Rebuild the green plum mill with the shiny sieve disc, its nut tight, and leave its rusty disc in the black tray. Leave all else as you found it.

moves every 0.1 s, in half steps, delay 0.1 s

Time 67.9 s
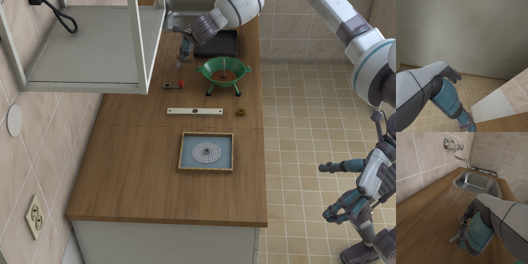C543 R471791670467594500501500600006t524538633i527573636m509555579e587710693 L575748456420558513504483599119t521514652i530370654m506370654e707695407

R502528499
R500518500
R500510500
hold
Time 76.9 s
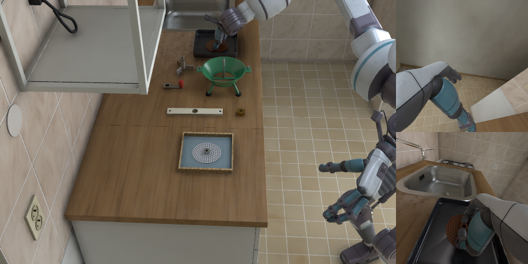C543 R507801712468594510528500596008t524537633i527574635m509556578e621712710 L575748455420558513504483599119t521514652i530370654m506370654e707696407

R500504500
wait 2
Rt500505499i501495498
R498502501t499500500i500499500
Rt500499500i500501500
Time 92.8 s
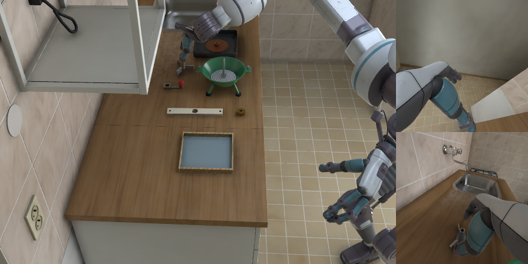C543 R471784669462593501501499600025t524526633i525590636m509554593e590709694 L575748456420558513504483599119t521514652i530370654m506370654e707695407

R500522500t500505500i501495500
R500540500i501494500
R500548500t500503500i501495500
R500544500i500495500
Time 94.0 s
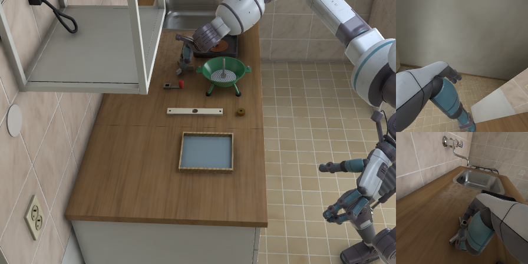C543 R471795669462593501501499600008t524536634i527574636m509554593e587713694 L575748456420558513504483599119t521514652i530370654m506370654e707695407

Rt501508497i502493496
Ri501493497m500500496
R500498500t501508498i501492497m500500496
R500496500i501491497m500500496
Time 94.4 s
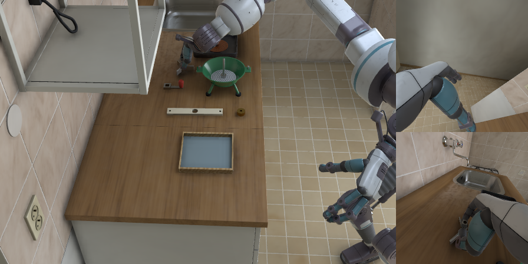C543 R471795669462593501501499600006t524537633i527573635m509554588e587713694 L575748456420558513504483599119t521514652i530370654m506370654e707695407

R500490500m500500496
R500482500t501508497m500500496
R502460499
R507436496m500500496e518482502
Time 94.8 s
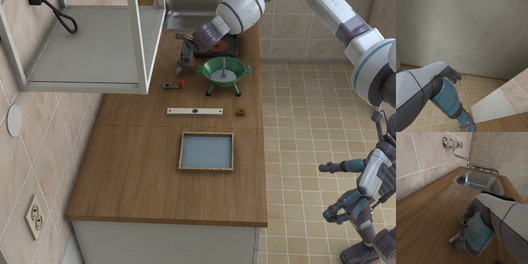C543 R471791669462593501501499600006t524537633i527573636m509554582e588711694 L575748456420558513504483599119t521514652i530370654m506370654e707695407

R519408487e526470502
R535392478e534462501
R555394464500502500500m500502499
R575412453
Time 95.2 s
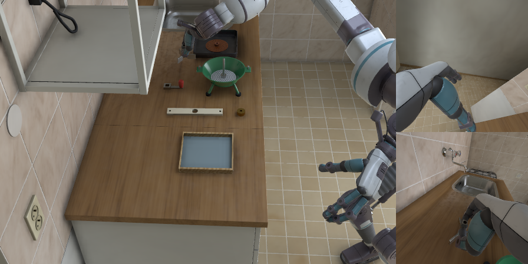C543 R476773666462592501502499600006t524537633i527573636m509554579e595704695 L575748456420558513504483599119t521514652i530370654m506370654e707695407

R588434443
R599454437
R604476433
R601488436
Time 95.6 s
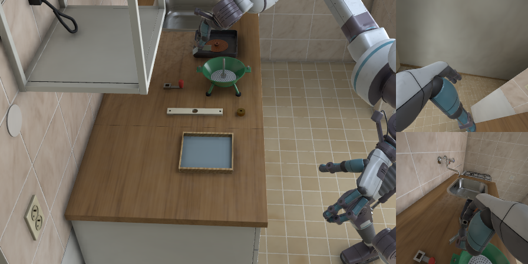C543 R494760654461592501502499600007t524537633i527573636m509556579e605697696 L575748456420558513504483598119t521514652i530370654m506370654e707695407

R586502443499502496500e533456485
R569510455e528448476
R547516469
R526518485
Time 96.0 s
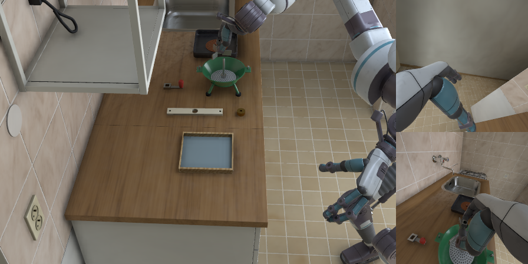C543 R511761643462592502503499600007t524537633i527573636m509556579e610690693 L575747455420558513504483599119t521514652i530370654m506370654e707695407

R509514495
hold
hold
hold
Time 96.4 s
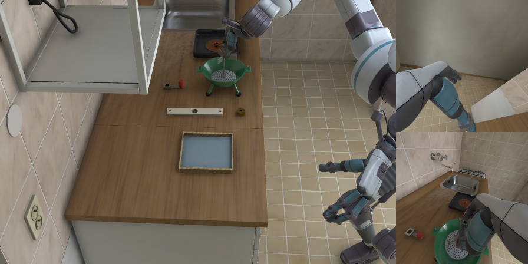C543 R513763642463593501503500600007t524537633i527573636m509556579e610690693 L575748456420558513504483599119t521514652i530370654m506370654e707695407

hold
hold
R496504501503500497500
R496510499505500496500
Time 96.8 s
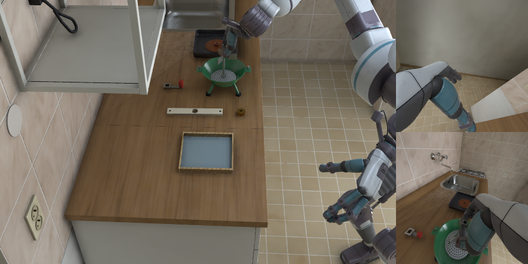C543 R513763642463593502503500600007t524537633i527573636m509556579e609690692 L575748456420558513504483599119t521514652i530370654m506370654e707695407

R496510499
R497510499502500499500
R501508502
R503510501
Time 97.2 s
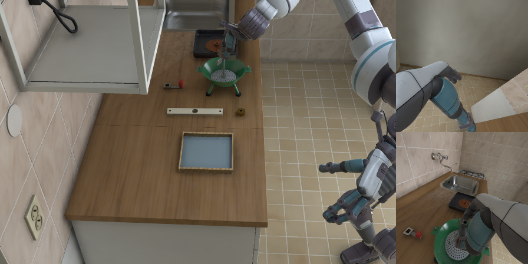C543 R512765642464593504503497600007t524537633i527573636m509556579e608689691 L575748455420558513504483599119t521514652i530370654m506370654e707695407

R502510499
R500512500
Ri502491495
R500502500
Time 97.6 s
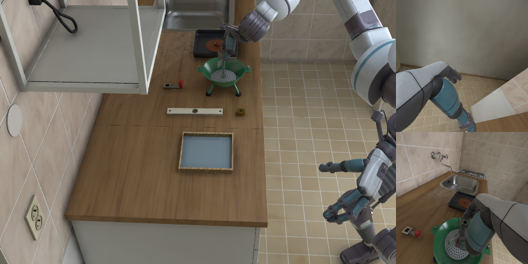C543 R512767642464593504503497600007t524537633i527573636m509556579e607690691 L575748456420558513504483599119t521514652i530370654m506370654e707695407

hold
hold
R500514500
R500530500
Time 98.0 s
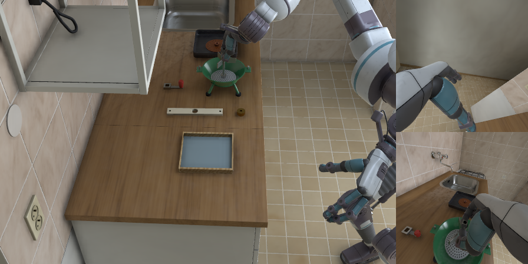C543 R512767642464593504503497600007t524537633i527573636m509556579e607690691 L575748456420558513504483599119t521514652i530370654m506370654e707695407

R500554500
R500568500
R500564500
R499546503
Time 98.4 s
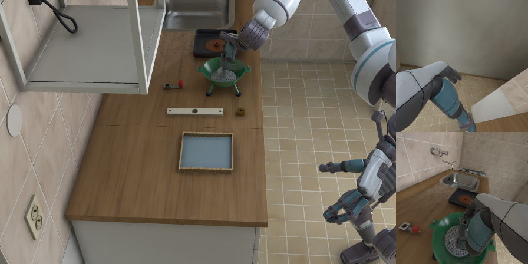C543 R512779642465593504503497600007t524537633i527573636m509556579e602694692 L575748455420558513504483599119t521514652i530370654m506370654e707695407

R501528502
R500518500
R500510500
hold
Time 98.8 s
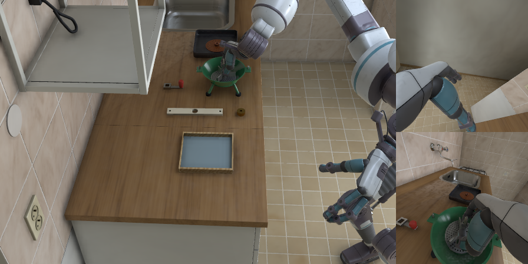C543 R512784642464593504503497600007t524537633i527573635m509556579e600696692 L575748455420558513504483599119t521514652i530370654m506370654e707695407

hold
Rt500504499i501496498
Rt499500500i500499500
R500500500t500499500i500501500
Rt500499500
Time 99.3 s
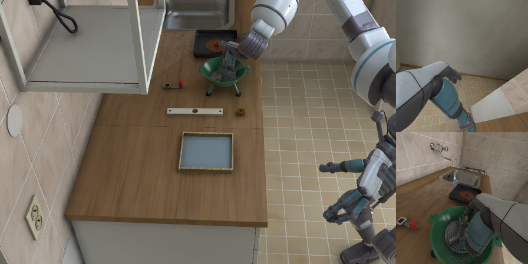C543 R512784642464593504503497600009t524536633i527574636m509556579e600696692 L575748456420558513504483599119t521514652i530370654m506370654e707695407

Rt500499500i500501500
R500498500t500498500i500501500
R500490500t500495500i499505500m500500501
R500478500t500491500i498511499m500499506
R500458500t500491500i498513499m500498509
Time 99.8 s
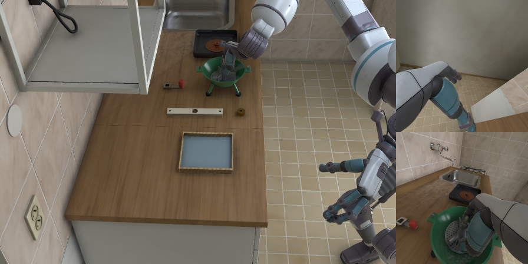C543 R512782642464593504503497600017t524530633i526580635m509555581e601695692 L575748456420558513504483599119t521514652i530370654m506370654e707695407

R500440500t499491504i498512500m500499509
R500430500t500496503m500500507
R499432496t500499500
R483440474500500494500t501502497m500500503
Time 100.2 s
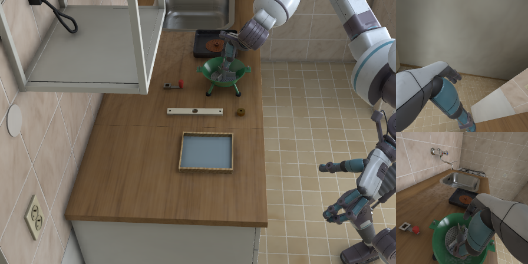C543 R512769641464593504503497600030t524522636i524592635m509554591e606690691 L575747456420558513504483599119t521514652i530370654m506370654e707695407

R466452450501500489500
R458474438501500489500t500501499
R461494441499500492500
R466502448497500492500
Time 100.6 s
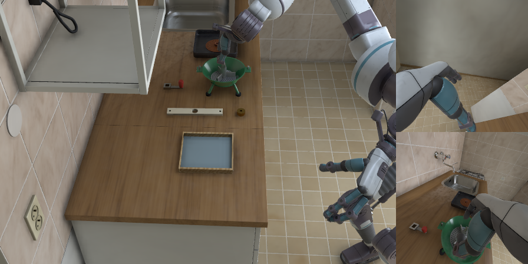C543 R506763632471595504503497600028t524524633i524592635m509554593e597683679 L575748455420558513504483599119t521514652i530370654m506370654e707695407

R467504448497500492500
R456512433499500490500
R443526414498500488500
R439548407497500486500
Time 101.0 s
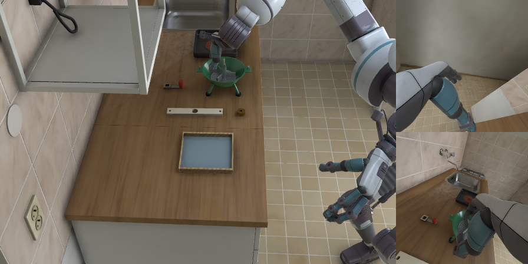C543 R498765619477597503503498600028t524524633i524592635m509554593e584679663 L576747456420558513504484599119t521514652i530370654m506370654e707695407

R443564414497500486500
R454582433498498488500e415550442
R467590454498498488500e423562467
R480588477496500489500e440562486
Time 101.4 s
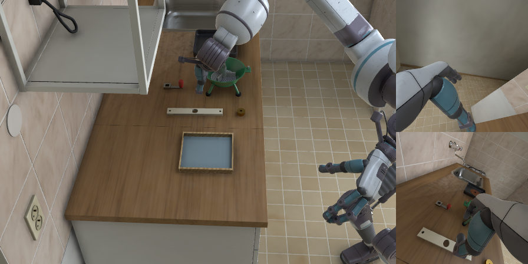C543 R488779602487599503503498600028t524524633i524592635m509554593e566687649 L575748455420558513504483599119t521514652i530370654m506370654e707695407

R488570489497500491500e454560503
R496550495497500491500e470548510
R499530498497500492500e483528506
R500514500
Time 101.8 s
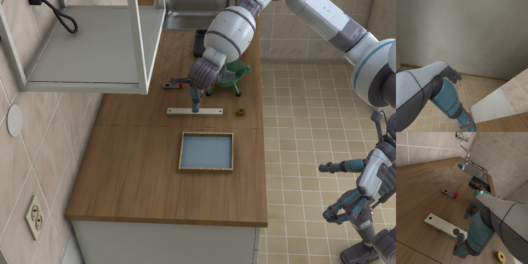C543 R486793600496600501503499600028t524524633i524592635m509554593e559696649 L575748456420558513504483599119t521514652i530370654m506370654e707695407

hold
hold
R497516503t500501500i500498500
R496534506t500504500i501495500
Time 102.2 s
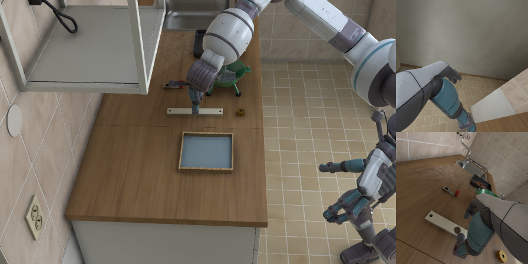C543 R486794600496600500503500600028t524524633i525591635m509554593e559697649 L575747456420558513504483599119t521514652i530370654m506370654e707695407

R496544506i501495500
R499540503t500505500i501495500
R500528500i500495500
R502518499t500503500i500495500
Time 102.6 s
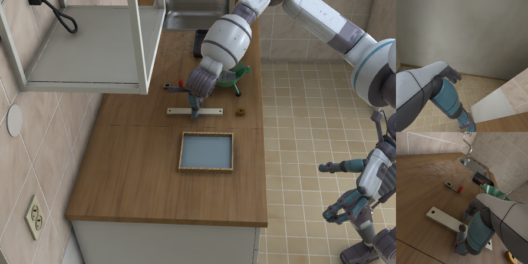C543 R485803601496600501503500600019t524530633i526584635m509554593e556700648 L575748456420558513504483599119t521514652i530370654m506370654e707695407

R502508499t500498500i501495500
R500504500i501495500
Rt500499500i500500501
Rt500505499i500497499m500500498
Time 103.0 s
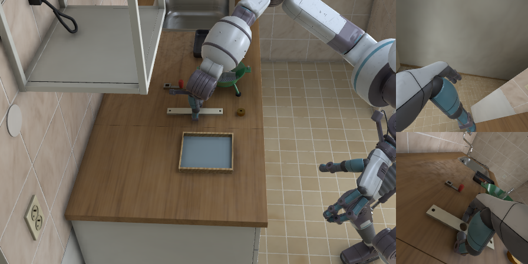C543 R485803601496600501503499600018t524528633i526579635m509554593e556700648 L575747456420558513504483599119t521514652i530370654m506370654e707695407

Rt501511497i501493496m500500496
Rt501513496i502489495
Rm500500496
R500500500t501512496i502487495m500500496
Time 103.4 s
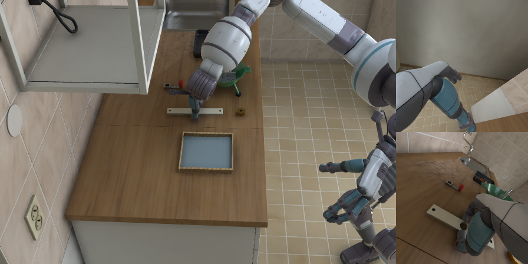C543 R485804601496600501503500600014t525533633i526580635m509554588e556700648 L575748456420558513504483599119t521514652i530370654m506370654e707695407

R500498500m500500496
R500492500m500500496
R500484500
R501458502m500500496
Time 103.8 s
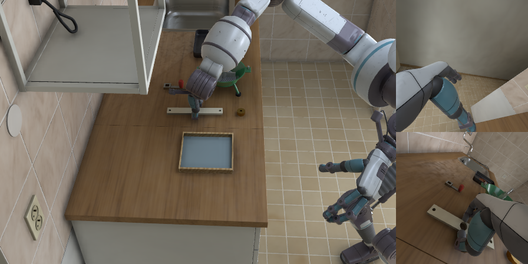C543 R485802601496600500503500600013t525533634i526580635m509554583e557700648 L575748456420558513504483599119t521514652i530370654m506370654e707695407

R504430505
R511400515e535468528
R522386528m500501498e546466541
R536388549e558468558
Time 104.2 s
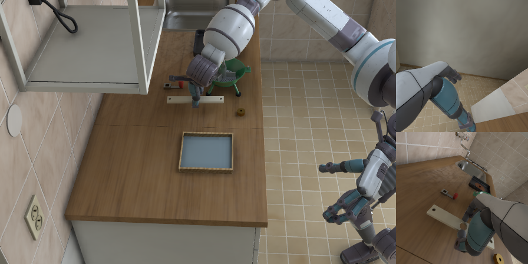C543 R488781605496600500503500600014t525533634i526580635m509555580e564693654 L575748455420558513504483598119t521514652i530370654m506370654e707695406

R545402565e564478571
R548430572e564484569
R547456571e565476556
R547472569e564474546
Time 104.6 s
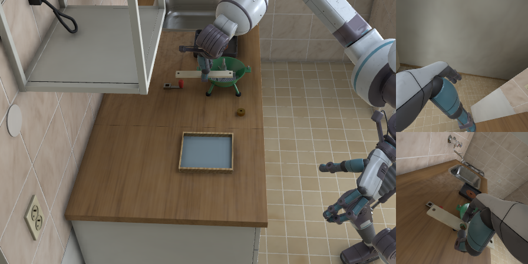C543 R497768618496600500503500600014t525533634i526580635m509555579e578689668 L575747456420558513504483598119t521514652i530370654m506370654e707696406

R547478569e569470540
R547486569e568476538
R549490570e570474533
R547498569e564490539
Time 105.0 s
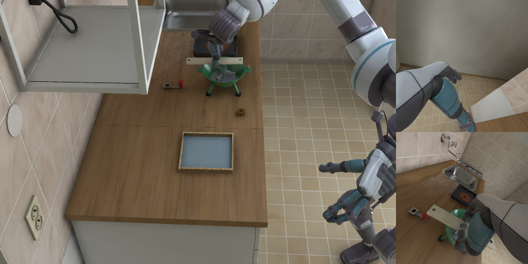C543 R507765632496600500503500600014t525533634i526580635m509555579e592684677 L575748455420558513504483598119t521514652i530370654m506370654e707696406

R543504564e553506545
R530514545e534508531
R517516524e518496509
R504510507e505492496
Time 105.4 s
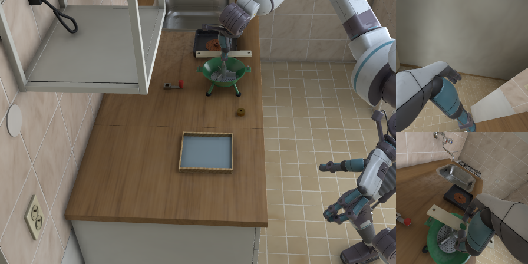C543 R514767642496600500503500600014t525533634i526580635m509555579e601685684 L575747456420558513504483599119t521514652i530370654m506370654e707696407

Re500494494
hold
hold
R500508500501498502500
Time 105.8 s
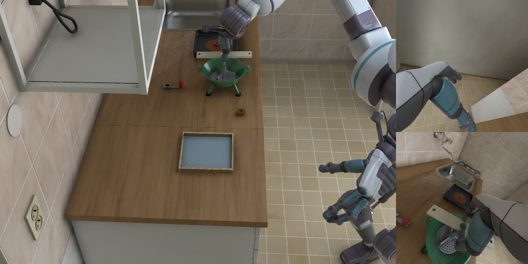C543 R514767641496600501503499600014t525533634i526580635m509555579e601684683 L575748456420558513504483599119t521514652i530370654m506370654e707696407

R499520498499496504500
R499536498
R498542501
R498542501
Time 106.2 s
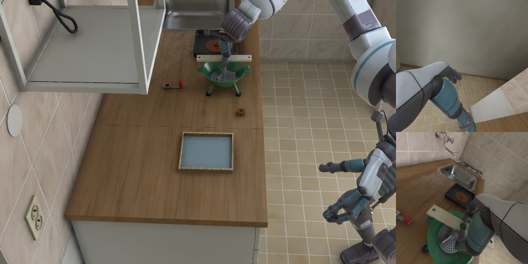C543 R513774641494600500501500600014t525533634i526580635m509555579e600686684 L575748456420558513504483599119t521514652i530370654m506370654e707696407

R500536500
R502528499
R502520499
R500514500
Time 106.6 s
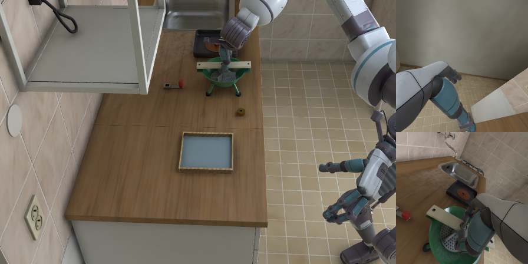C543 R513780641494600500501500600014t525533634i526580635m509555579e597688684 L575748456420558513504483599119t521514652i530370654m506370654e707695407

R500514500
R500512500t500511495i503486493m500501499
R500510500
R500506500
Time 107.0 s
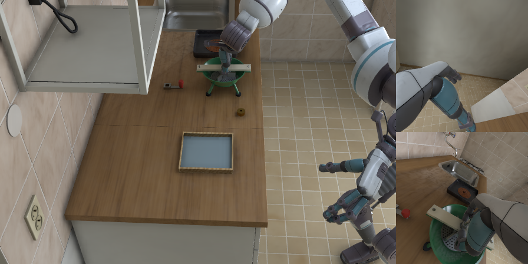C543 R513783641494600500501500600014t525533634i527580635m509556578e596689685 L575748456420558513504483599119t521514652i530370654m506370654e707695407

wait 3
Rt499506498i501493497
R501502502t500501500i500499500
Rt500499500i500501500
hold
R498500501t500499500i500501500
Rt500498500i500501500
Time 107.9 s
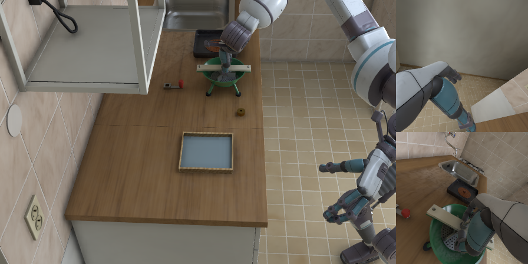C543 R513783641494600500501500600016t525532634i527581635m509556578e596689685 L575748455420558513504483599119t521514652i530370654m506370654e707696407

R500492500t500494501i499505500m500500501
R501482502t499491500i498510499m500499506
R500462500t499492502i498510500m500499507
R500444500t499497500i499506500m500500507
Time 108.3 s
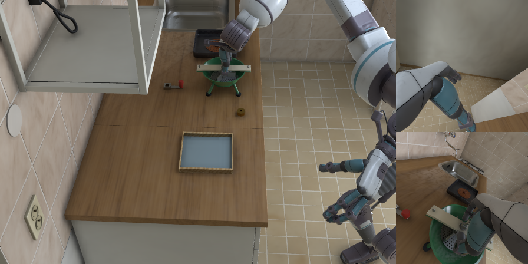C543 R513780642494600500501500600028t525524634i525589635m509555582e598688685 L575748456420558513504483599119t521514652i530370654m506370654e707696407

R499436498t500500499m500500507
R500440500500508500500m500500506
R494452500500540500500t500501499m500499505
R483464499500574500500
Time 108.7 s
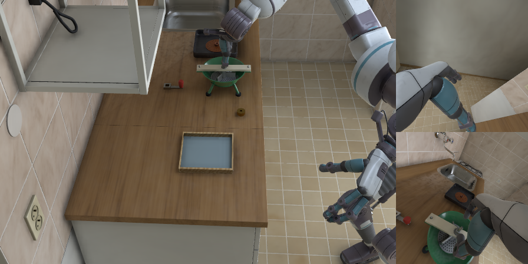C543 R513768641494600500506500600031t524523634i524593635m509555591e600683681 L575747456420558513504483599119t521514652i530370654m506370654e707695407

R471480495502586499500
R466488495501582497500
R465494497499576498500
R466494499500576500500
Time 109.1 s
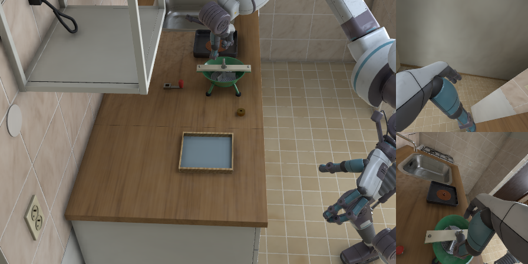C543 R507763641496600504566500575030t524524634i524593635m509554592e588679667 L575748455420558513504483599119t521514652i530370654m506370654e707695407

R466498499500576500500
R463498498500574500500
R461502498500576500500
R460502499498578501500
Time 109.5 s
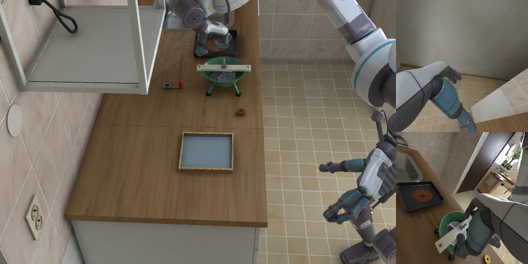C543 R501763640498600506593500536030t524524634i524593635m509554592e577682658 L575748456420558513504483599119t521514652i530370654m506370654e707695407

R455502498498580501500
R453502497498584501500
R446506497499590503500
R441508499499594503500
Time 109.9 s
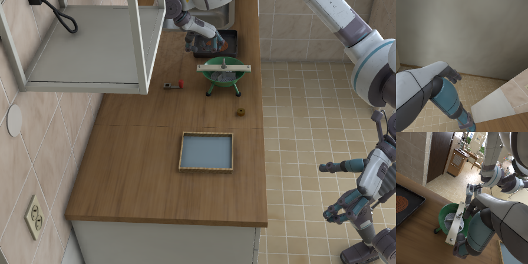C543 R491763640502600506597500477030t524524634i524593635m509554592e568688653 L575748456420558513504483599119t521514652i530370654m506370654e707695407

R434512499499596503500e473544513
R430516499499596503500e478548529
R423526497499598503500
R416536497497596503500
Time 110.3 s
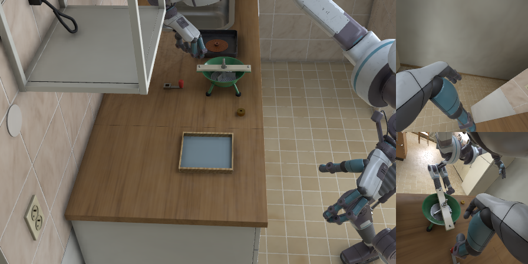C543 R475766639506600505553501415030t524524634i524593635m509554592e562697656 L575747456420558513504483599119t521514652i530370654m506370654e707695407

R412558496497590503500
R415578499499580504500
R439588500499558504500
R464582500499534504500
